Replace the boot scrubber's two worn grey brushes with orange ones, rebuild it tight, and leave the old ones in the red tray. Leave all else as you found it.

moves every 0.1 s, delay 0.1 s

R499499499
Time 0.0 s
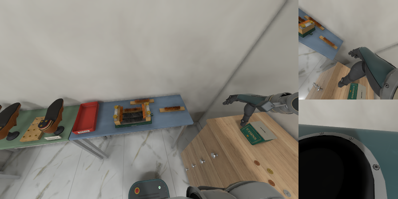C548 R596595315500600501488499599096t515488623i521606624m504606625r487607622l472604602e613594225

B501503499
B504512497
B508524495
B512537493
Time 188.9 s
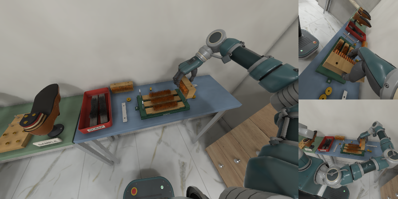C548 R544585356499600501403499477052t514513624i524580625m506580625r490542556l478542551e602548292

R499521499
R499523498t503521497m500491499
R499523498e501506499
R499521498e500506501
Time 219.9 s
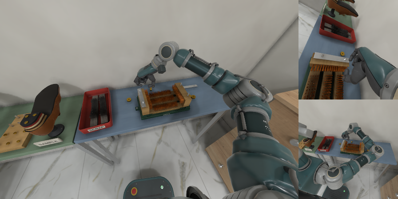C548 R493591356500600499403500526017t517524606i517569607m506544574r490541566l479539560e582562308

R522530546501552500500
R521534544501550500500e498504501
R519536540501546500500e492508504
R515533532502538500500e488510506
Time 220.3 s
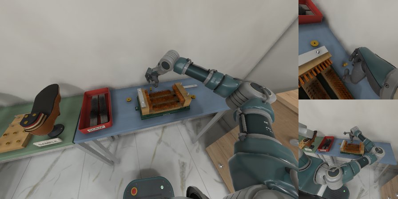C548 R502603375499600499445500583017t517524606i517569607m506544574r490541566l479539560e584563307

R510527522501527499500e486513506
R505517512501516499500e490509504
R501508504e495504502
R500502500
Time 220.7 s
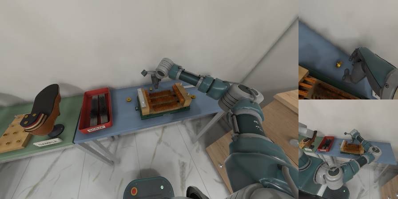C548 R506613384499600500476500597017t517524606i517569607m506544574r490541566l479539560e580567309

hold
hold
R499499499t500505500i500495500
hold
Ri501495500
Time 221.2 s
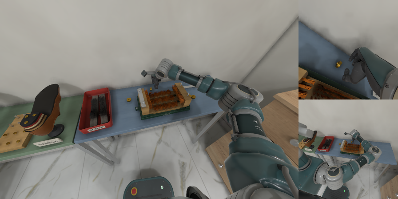C548 R507613384499600500476499597014t517527606i517567607m506544574r490541566l479539560e579567309

R499499500t501502500i501495500
hold
R499501499t500502500
R499510498t500503500
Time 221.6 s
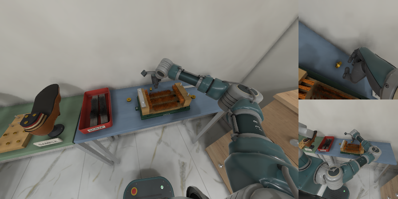C548 R506613384499600500476499597008t518530606i518561608m506544574r490541566l479539560e579567309

R499518498t500502500
R496515498t500501499i500497499r500500499l500501499
R491505497t500501500i500499500r499500500l500501500
R488500496t500501500i500499500
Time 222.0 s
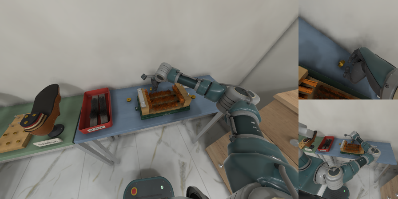C548 R506618384499600500476499597004t518532606i518560607m506544574r490541566l479539559e579570308

R488499496i500501501
R489499497
R489498497
R489489496
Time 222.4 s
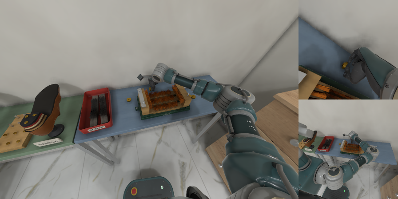C548 R501618383499600500476499597004t518533606i518560608m506544574r490541566l478540560e576570310

R489481496i499500500
R493483498
hold
R499499499
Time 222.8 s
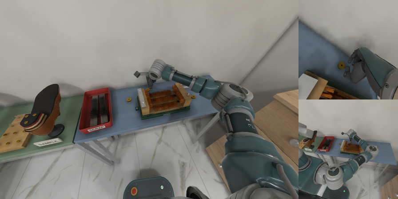C548 R498613382499600501476499597004t518533606i518560608m506544574r490541566l478540560e574569311

hold
hold
hold
R512493500t500494500i500506500e509494497
R527486502t499489501i499511499e518490493
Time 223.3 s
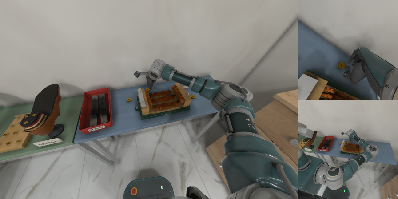C548 R498613382499600500476499597004t518533606i518561608m506544574r490541566l478540560e574568311

R544477504t499489502i499510500e528488487
R554473505t499494501i499506500e532488483
R560472506t500498499e533488480
R561474507e531488479
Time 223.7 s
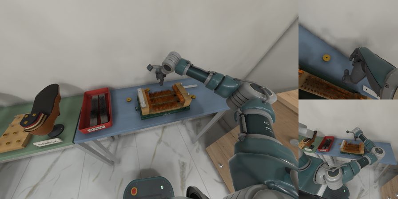C548 R517603384499600501476499597021t517522608i517572608m506544574r490541566l478540560e584564306

R563482507
R565491507
R565504506
R562517505
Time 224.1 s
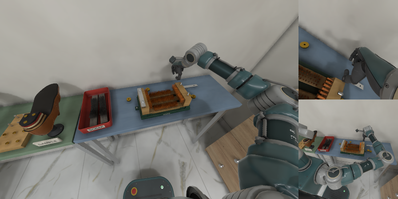C548 R544597388499600501476499597021t517522606i517572608m506544574r490541566l478540560e597560297

R557529505
R550537504e510510487
R537535503e506508491
R524526502
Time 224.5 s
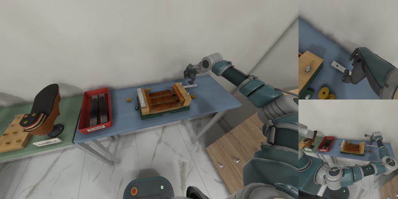C548 R566610390499600500476500597021t517522606i517572608m506544574r490541566l478540560e603564290

R510514500
hold
hold
hold
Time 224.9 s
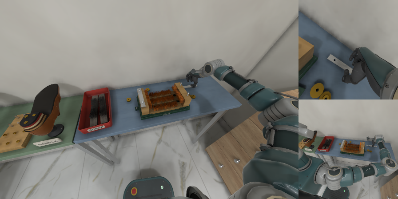C548 R571615391499600501476499597021t517522606i517572608m506544574r490541566l478540560e604565289

hold
R499508499500502500500
R499516498500503500500
R499521498500503500500
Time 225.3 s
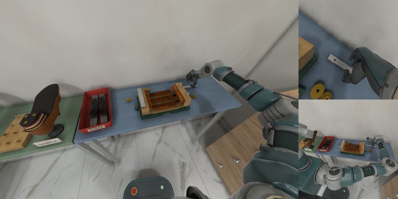C548 R571617391499600501477499597021t517522606i517572608m506544574r490541566l478540560e604566289

R498518499
R499512499
hold
R499500498
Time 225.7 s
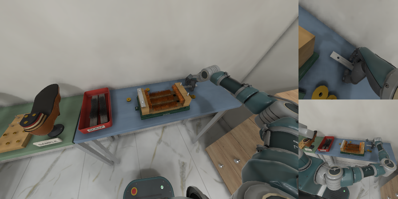C548 R571624391499600501479499598021t517522606i517572607m506544574r490541566l478540560e603568289

hold
Rt500503500i500498500
Rt501508500i501492500
Rt500511500i501489501
Rt500509500i501489501
Rt500506500i500495500
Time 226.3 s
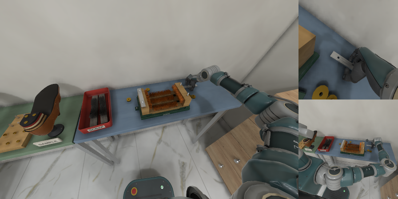C548 R571624391499600501479499598010t517529606i518565607m506544574r490541566l478540560e603568289

Rt500495499i500499499
Rt500498497i501497497m500500498r500500498l501500498
Rt500501497i501495497m500500497r500500497
Ri501496498m500500497l501500497
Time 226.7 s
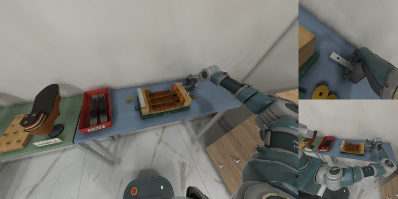C548 R571624391499600501479499598011t517527606i518563607m506544573r490541566l479540559e603568289

R499499499t501505499i501495499m500500497r500500497
Rt501505499i501494499m500500497r500500497l501500498
Rm500500497l500500498
Rm500500497r500500497l500500498
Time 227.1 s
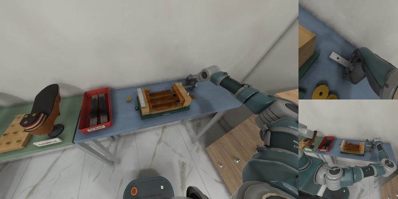C548 R571624391499600501479499598009t518529606i518562607m507544569r490540562l479540556e603568289

hold
Rm500500497r500501497l500501498
hold
R499499499
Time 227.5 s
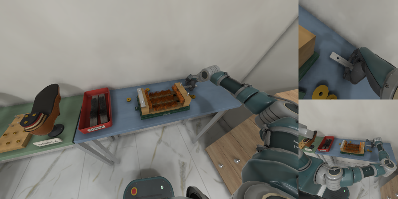C548 R571624391499600501479499598009t518530607i518562608m507544566r490541559l478540554e603568289

R499493499i501493497m500501498r500501498l500501498
R499484499
R497465498501497499500
R495448494501492499500r500501499
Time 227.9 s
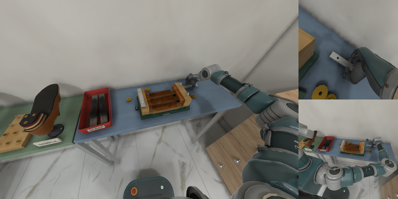C548 R571621391499600501479499598009t518530607i518562608m507545563r490542557l478541551e604568288

R491439486500482500500
R486439479500471500500e505483496
R479447470500458500500e503485498
R474456463500449500500
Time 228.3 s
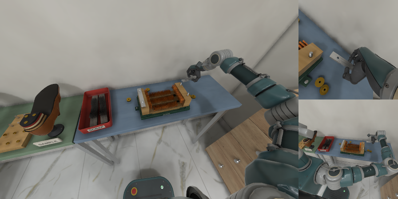C548 R568599386500600501456499590009t518530607i518562608m507545563r490543556l478542551e606561287

R472470460499443500500
R471482459499441500500
R471498460499442501500
R473509462499447501500e486507515
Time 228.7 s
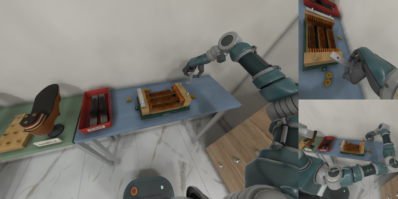C548 R557585370500600502406499534009t518530607i518562608m507545563r490543556l478542551e604559290

R480519472499461500500e490508509
R488522483499477500500e494507505
R495517492499490500500
hold
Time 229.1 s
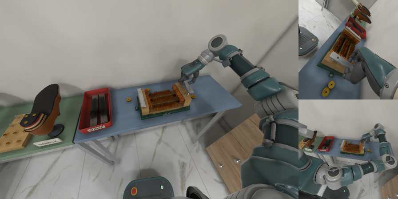C548 R549591359499600502402500478009t518530607i518562608m507545563r490543556l478542551e601561293

hold
hold
R498500498500500499500
R497501497500499498500
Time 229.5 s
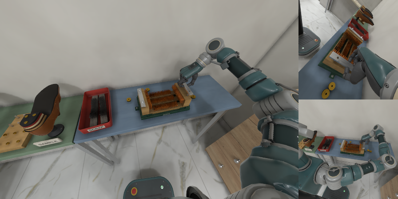C548 R549593358499600501403499476009t518530607i518562608m507545563r490543556l478542551e600562294

R497503497
R498504498
R499504499
R499504499
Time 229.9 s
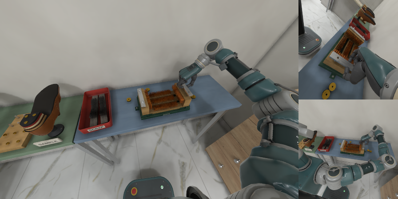C548 R548595358501600501403501475009t518530607i518562608m507545563r490543556l478542551e600562294

R499504499
R499505499
hold
hold
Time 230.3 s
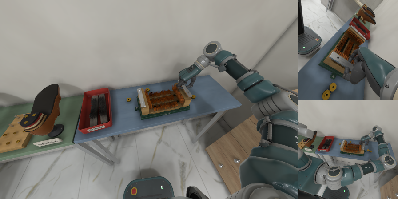C548 R548597358501600501403501475009t518530607i518562608m507545563r490543556l478542551e600563293

hold
R499503498
R499507499
R499508499
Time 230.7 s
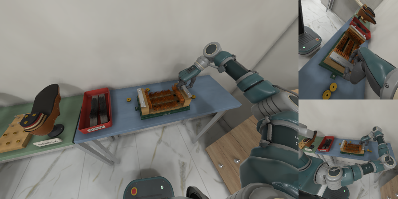C548 R548598358501600501403501475009t518530607i518562608m507545563r490543556l478542551e600564293

R499506499
hold
hold
R499502499
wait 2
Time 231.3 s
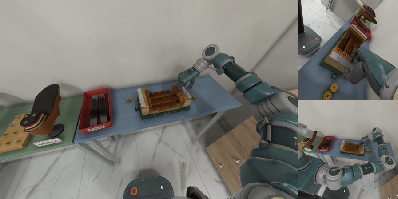C548 R548600358501600501403501475009t518530607i518562608m507545563r490543556l478542551e600565293

Rt499502499i500496498
Rt500500501i500499500
R499501499t500499500i500501500
Rt500498500i500502500
Rt500497500i500503500
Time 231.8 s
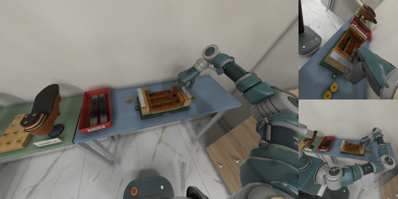C548 R548600358501600501403501475010t518529607i518563608m507545563r490543556l478542551e600565293

Rt500497500i500503500
Rt499492499i499510500m500499504r500500503l501498502
Rt498492500i498513500m500498507r500499504l501497503
Rt499495500i498513500m500498507r500498507l501498505
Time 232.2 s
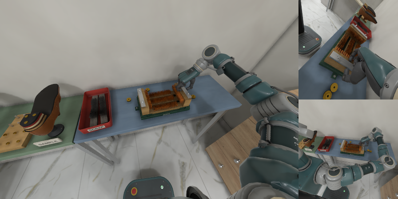C548 R548600358501600501403501475019t518522606i518570607m507544565r490542557l478540552e600565293

Rt499498500m500500506
Ri499505501m500501504r500500504l500500503
Ri500498501m500501503r500500502
Ri500495500r500500502l500500502
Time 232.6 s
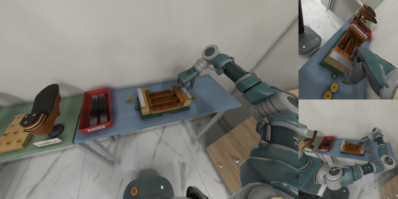C548 R548601358501600501403501475028t516519606i516580607m507543573r490541564l479539557e600565293

hold
R499494499r500500502l501500502
R499486499i500498500
R499479499l500500501
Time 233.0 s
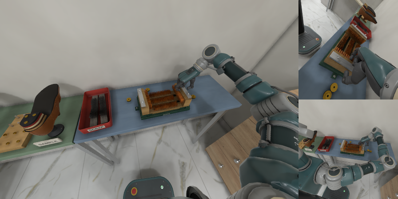C548 R548599358501600501403501475026t516519606i516575607m507544574r490541566l479539559e600565293

R499477499
R502478500500504500500
R507483501500511501500
R516492503499524502500
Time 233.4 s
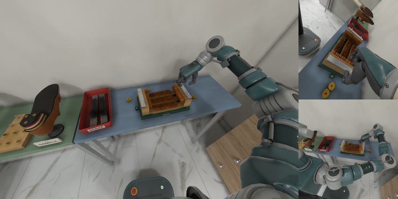C548 R549590358501600501402501479025t516519606i516574608m507544574r490541566l478539560e600562294

R525505506498538503500e524500471
R532517509497548503500e528500462
R535527510496553503500e526501461
R534536510495552503500e521503464
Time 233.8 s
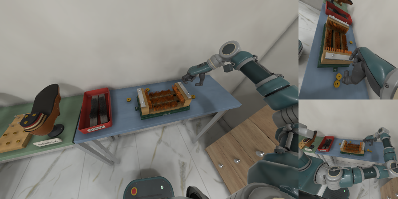C548 R560594362496600498406497534025t516519606i516574608m507544574r490541566l478539560e608561283

R532545509495549503500e516502470
R525546507496539502500
R515540503497524501500
R506528501499511500500
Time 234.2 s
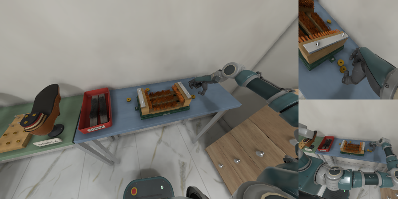C548 R572611366489599495444498583025t516519606i516574608m507544574r490541566l478539560e615562271

R501514500
hold
R499499498
hold
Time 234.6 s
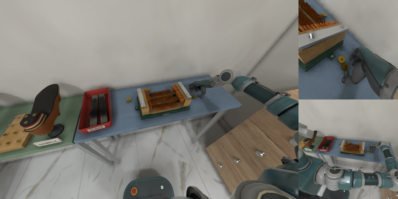C548 R573617366489599495449499586025t516519606i516574608m507544574r490541566l478539560e616563270

R500499498500507500500
R500499498500521500500
R499498497500524500500
hold
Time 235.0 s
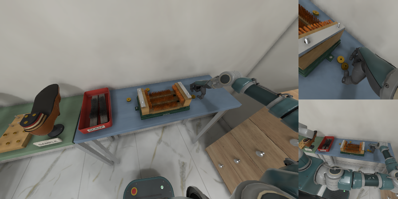C548 R573617366488599497465499594025t516519606i516574608m507544574r490541566l478539560e616562269

R499499499500504500500
hold
hold
hold
R499507499
